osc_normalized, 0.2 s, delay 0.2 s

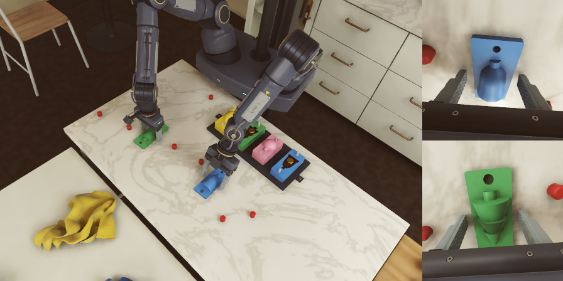R 530 -153 875, -1 0 -100, -8 -100 0, 76. L 561 161 878, 40 -5 -91, 13 99 0, 76. Base. Camera 1134 477 1956, -52 -31 -79, -57 82 5

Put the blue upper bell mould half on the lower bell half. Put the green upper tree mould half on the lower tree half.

[0.000, -0.002, -0.001, 0.001, -0.003, 0.000, 0.42, 0.002, 0.000, -0.003, 0.000, 0.000, 0.000, 0.45, 0.000, 0.000, 0.000]
